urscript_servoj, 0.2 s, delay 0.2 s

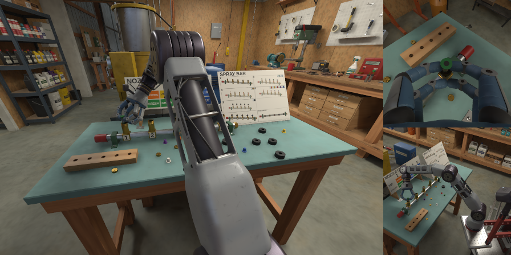R joints 24 39 69 38 97 -38, 911 -99 94, -6 71 -71, 99 15 6, 8, tips 18 -13 131, 18 11 131, -18 7 130, -18 -7 130. Torso joints 225. Base. Head -47 27. Camera 312 123 366, 61 -65 -46, -73 -68 0
servoj([0.4269, 0.6808, 1.2055, 0.6683, 1.6860, -0.6685])
rq_move(239)
set_thumb([0.018, -0.013, 0.131])
set_index([0.018, 0.011, 0.131])
set_middle([-0.018, 0.007, 0.130])
set_ring([-0.018, -0.007, 0.130])
set_torso([0.225])
set_base([0.000, 0.000, 0.0000])
set_head([-0.8175, 0.4800])

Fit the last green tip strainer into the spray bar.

servoj([0.4271, 0.6887, 1.2262, 0.6653, 1.6633, -0.6850])
rq_move(255)
set_thumb([0.018, -0.010, 0.129])
set_index([0.018, 0.006, 0.129])
set_middle([-0.018, 0.005, 0.129])
set_ring([-0.018, -0.005, 0.129])
set_base([0.000, 0.000, 0.0001])
